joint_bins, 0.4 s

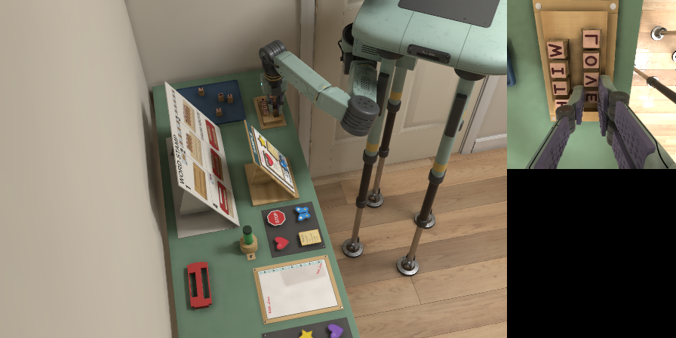R joints -114 102 73 137 69 93 28, 454 207 844, 0 0 -100, -81 -59 0, 15. Torso joints 558. Base. Camera -168 1501 2316, 30 -54 -79, -90 -43 -5

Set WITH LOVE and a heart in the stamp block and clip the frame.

128 128 128 128 128 128 128 65 128 128 128 128
